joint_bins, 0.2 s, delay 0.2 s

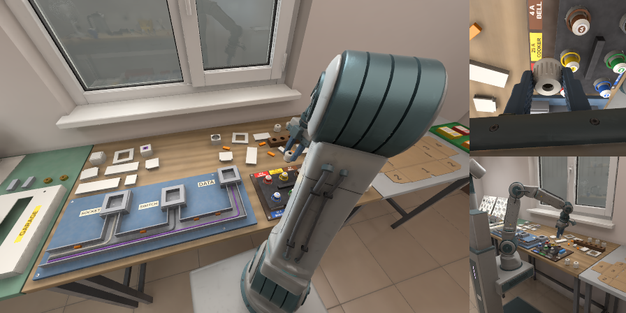R joints 47 7 6 110 12 75 -139, 368 -209 117, -1 29 -96, -100 -6 -1, 32. Torso joints 355. Base. Camera 1 125 550, 68 -22 -70, -31 -95 0

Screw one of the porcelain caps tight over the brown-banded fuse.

130 130 127 131 122 125 112 0 128 128 128 128
